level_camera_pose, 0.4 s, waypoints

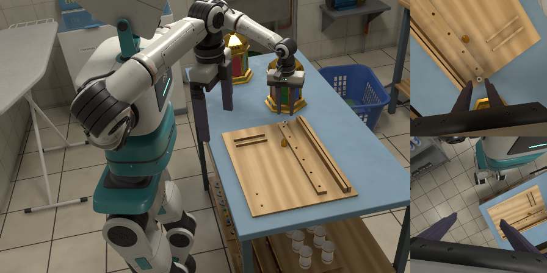R -33 579 876, 0 100 0, 43 0 90, 128. L 213 913 1402, -1 100 0, -95 -1 33, 36. Base. Camera 982, -6 58 81, 99 10 0
R492645469500600500543500590128 L553728601499600500405499533036 B500500500

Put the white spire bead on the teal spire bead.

L554740602500600499406500534036
